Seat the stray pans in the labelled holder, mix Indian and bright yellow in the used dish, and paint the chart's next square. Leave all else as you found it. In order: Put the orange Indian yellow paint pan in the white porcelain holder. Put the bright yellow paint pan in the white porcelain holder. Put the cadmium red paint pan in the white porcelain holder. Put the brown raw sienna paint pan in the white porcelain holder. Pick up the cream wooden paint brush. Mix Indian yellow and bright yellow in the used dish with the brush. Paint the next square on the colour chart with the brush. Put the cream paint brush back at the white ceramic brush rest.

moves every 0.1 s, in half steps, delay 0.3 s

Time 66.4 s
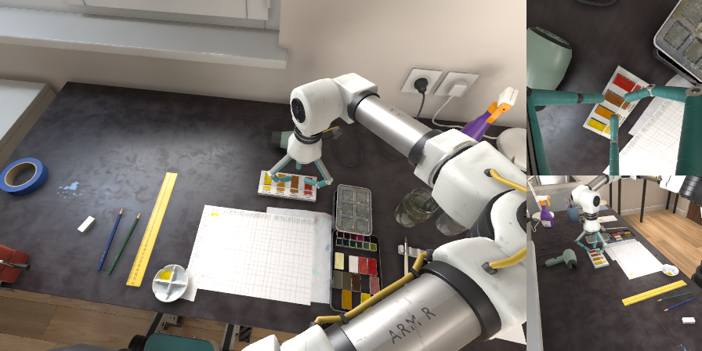C559 R528660345500600502488502401039t500474667i523513668m477513667e571566268

R548452431497458499500
R542464437497458499500
R531474450497466499500
R521482465499476498500
R510488481500486500500
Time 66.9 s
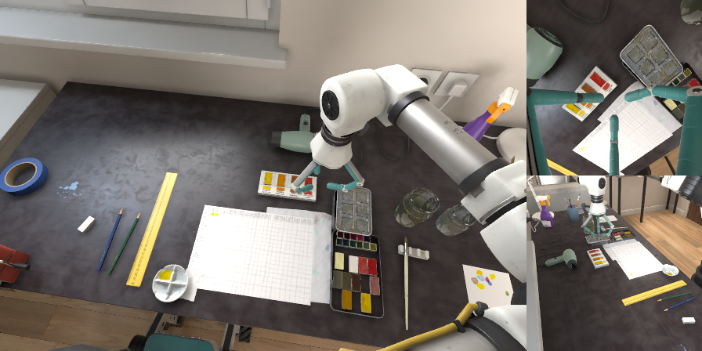C559 R538647330500600501514501401040t500474667i523513668m477513667e577568250

hold
hold
hold
Rt500499501m500500501
Rt500491510i507504510m493504510
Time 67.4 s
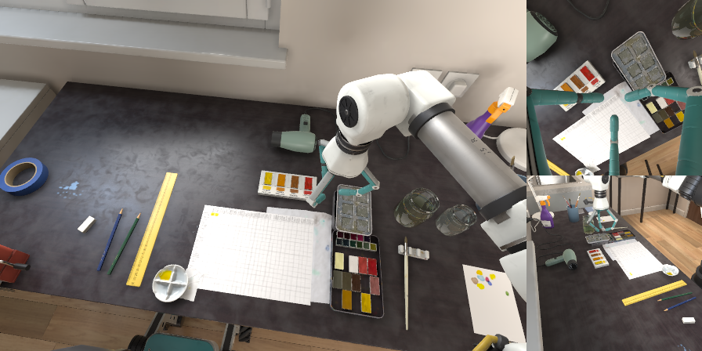C559 R541644326500600501525501403040t500474667i523513668m477513667e578570244

Rt500469525i525515525m475514525
Rt500446529i546527530m454526530
Rt500447520i550529520m450529520
Rt500469507m467519507
Rt500485500i514508500m486508500
Rt500493500
